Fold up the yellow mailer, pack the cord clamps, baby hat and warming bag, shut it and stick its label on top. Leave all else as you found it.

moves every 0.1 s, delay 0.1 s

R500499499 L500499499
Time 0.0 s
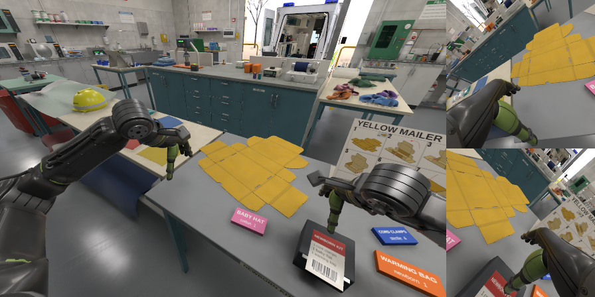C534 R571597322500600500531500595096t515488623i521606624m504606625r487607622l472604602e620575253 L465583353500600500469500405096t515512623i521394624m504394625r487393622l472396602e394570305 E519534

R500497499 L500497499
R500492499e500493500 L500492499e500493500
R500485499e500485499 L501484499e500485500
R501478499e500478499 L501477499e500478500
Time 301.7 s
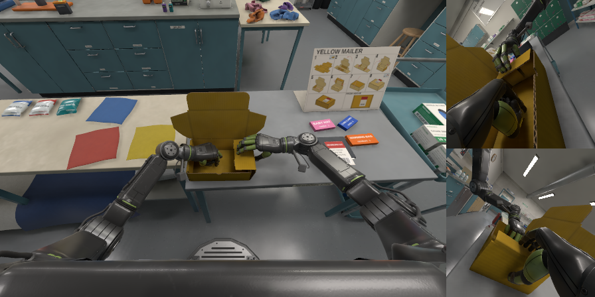C554 R523640342435576504424435504066t515506625i521586626m504588625r488584622l473586609e598601276 L491653341531595511410533470000t521456580i518456623m506457574r490460566l478462560e420618266 E500554

R495498499500500495500 Li502509496
R497500500500500495500r500499500
R498501500500500495500l500499500
R498503499500500495500m500499500
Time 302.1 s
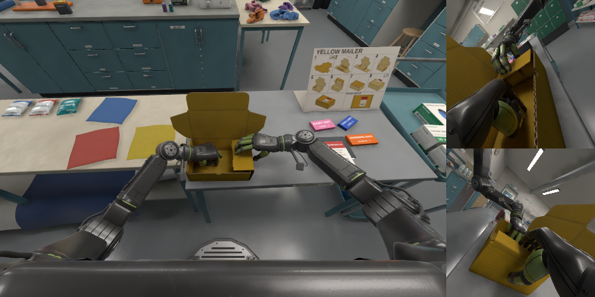C554 R522640343441581503420441504065t515506625i521586626m504588625r488584622l473586609e599600278 L491653341531595511410533470000t521456580i518457623m506457574r490460566l478462560e420618266 E500554

R498504499499500496500i500498500r500499500e502495504
R498504499499500496500m500499500 Li502508496
R498503500500500496500t500503500i500498500m500499500r500499500l500499500
Ri500498500r500499500 Li501507496
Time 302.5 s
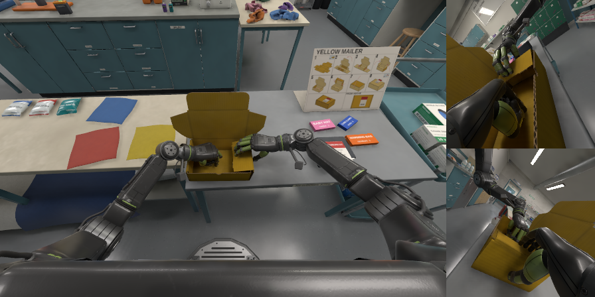C554 R522642342446584503416446505062t515509625i521584626m504587625r488583622l473585609e600598279 L491653341531595511410533470000t521456580i518457623m506457574r490460566l478462560e420618266 E500554

Rt500503499m500499500
Ri500498500m500498500r500498500l500499500
Rt499504500i500497500m500497500r500497500l500498500
R498499499500500499500t499505500i500496500m500496500r500496500l500496500 Li501508496
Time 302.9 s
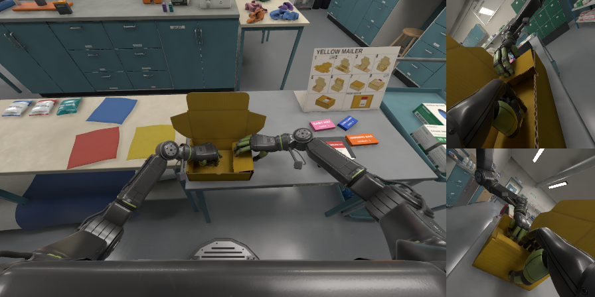C554 R522642343447585503415447505059t515510625i521583626m504585625r488582622l473583609e600598279 L491653342531595511410533470000t521456580i519456623m506457574r490460566l478462560e420618266 E500554

R497500499500500498500t499506500r500496500 Li501509496
R496500499500500497500t500507499i500497499m500497499
R495500499500500496500i500497499r500497500l499498500
R495500499500500496500t501508500i500497500m500497500r500497500l499497500
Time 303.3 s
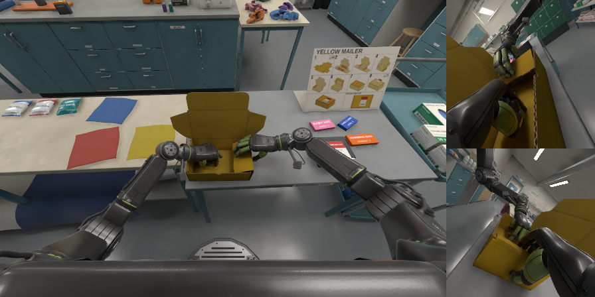C554 R522642342450587503413450505054t515511624i521579625m504581625r488578622l473580609e600597280 L491653341531595511410533470000t521456580i518457623m506457574r490460566l478462560e420618266 E500554

R496500499500500496500t501507500r500499499
R496500499500500496500i500498500r500498499l500499500
R496501499500500497500 Li501507496
R497501499499500497500r500499500
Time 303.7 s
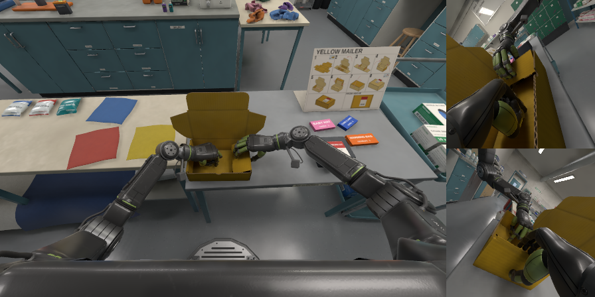C554 R521643342455589503411455505051t515512625i521577625m504579625r488577621l472577609e600596281 L491653341531595511410533470000t521456580i518457623m506457574r490460566l478462560e420618266 E500554

R498501499499500497500t500508499i500497500m500498500l500497500 Li500506497
R499501500500500497500t500507499i500496500m500497500 Li499504498
R499501500500500497500i500496500m500497500r500499500l500496500 Li500504499
R498501500500500497500t500506500i500496500m500497500l500497500 Li500502499
